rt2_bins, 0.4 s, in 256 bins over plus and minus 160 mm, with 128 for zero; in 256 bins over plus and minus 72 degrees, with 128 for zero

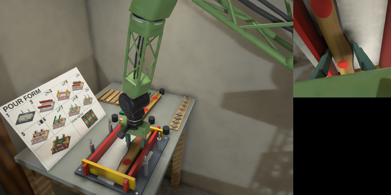R 825 89 31, 0 0 -100, 90 43 0, 60. Base. Camera 308 463 663, 66 -55 -51, -65 -76 0

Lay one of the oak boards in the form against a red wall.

0 126 127 156 128 128 128 108 128 128 128
